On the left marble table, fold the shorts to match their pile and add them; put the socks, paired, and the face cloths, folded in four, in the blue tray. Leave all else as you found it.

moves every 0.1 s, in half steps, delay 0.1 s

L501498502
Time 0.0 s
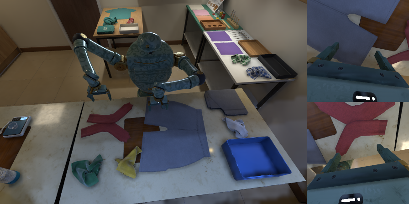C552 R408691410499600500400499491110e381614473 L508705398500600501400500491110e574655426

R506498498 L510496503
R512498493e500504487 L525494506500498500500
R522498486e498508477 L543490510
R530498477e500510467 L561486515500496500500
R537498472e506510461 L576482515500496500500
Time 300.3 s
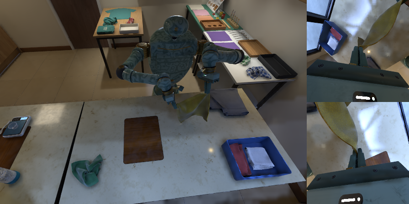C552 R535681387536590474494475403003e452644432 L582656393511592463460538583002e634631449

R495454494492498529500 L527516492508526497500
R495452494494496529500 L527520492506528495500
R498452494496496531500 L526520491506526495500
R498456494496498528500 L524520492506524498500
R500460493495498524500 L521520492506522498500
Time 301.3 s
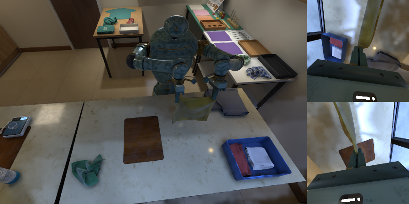C552 R534665384503595470509470405003e470625433 L592665389503595469492531595002e640642449

hold
hold
hold
R500498500
hold
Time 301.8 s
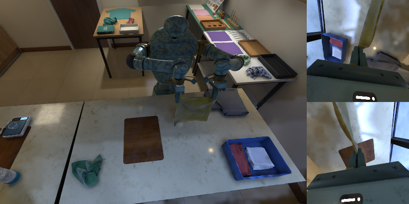C552 R534665384503595470509470405003e470625433 L592665389503595469492531595002e640642449

hold
R502502489497500500500 L502500489
R502506473494500499500 L502504473497500500500
R502512456494500499500 L505512456494500499500e478528484
R502516446493500500500 L507516445492500499500
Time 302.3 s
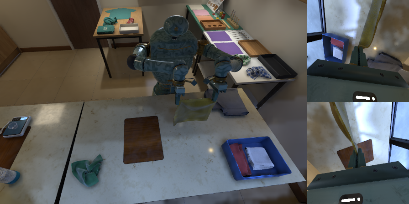C552 R535666380503595468508468406003e471626432 L592665385503595468492532594002e638643448

R503522440490500500500 L509522441489500498500
R504526442489498498500 L510526443489500498500
R505530449489498498500 L507530450489500498500
R503532458489500498500e511522494 L505534456489500498500
R501538464490500500500 L505540464492502499500
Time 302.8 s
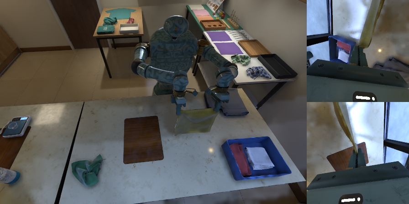C552 R536673365504592461508461408003e477634429 L594672370504592461492539592002e632652444

R501542472 L504544472494502499500
R501546482494500499500 L501546482494500499500
R500544493 L502544493
R496542515 L499540516
R496538535 L498538537
